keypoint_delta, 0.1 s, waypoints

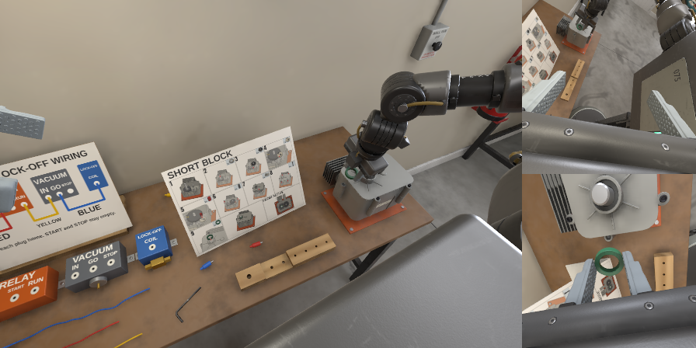R 269 567 485, 1 97 26, 42 23 -88, 37. L -192 141 140, 78 56 26, 47 -26 -84, 110. Base. Camera 806, 0 77 64, 100 0 0

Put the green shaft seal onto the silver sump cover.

R570498561517521415477496476 L501500501500501501500501501 B500500500
